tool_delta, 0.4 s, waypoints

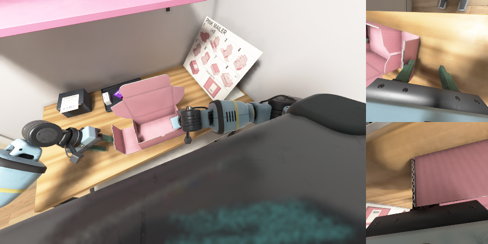R -17 533 358, -22 80 56, -92 1 -38, 9. L -318 515 214, 41 89 20, -82 45 -34, 61. Base. Camera 1355, 0 84 54, 100 0 0

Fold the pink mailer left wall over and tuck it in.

R501501504502498500491 L503473491522503500510 B500499500
